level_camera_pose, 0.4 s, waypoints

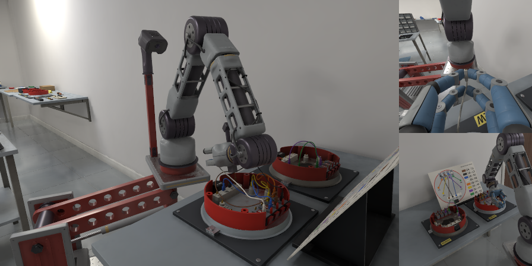R 39 307 809, -37 36 86, 92 1 39, 1, tips 18 -7 146, 18 10 146, -18 5 147, -18 -5 147. Base. Camera 414, -1 27 96, 100 2 0
R510577452463536586592501539001t500500500i500500500m500500500r500500500 B500500500

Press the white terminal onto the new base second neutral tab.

R509577455463536586592501539000t500512493i500481490m500480489r500520489
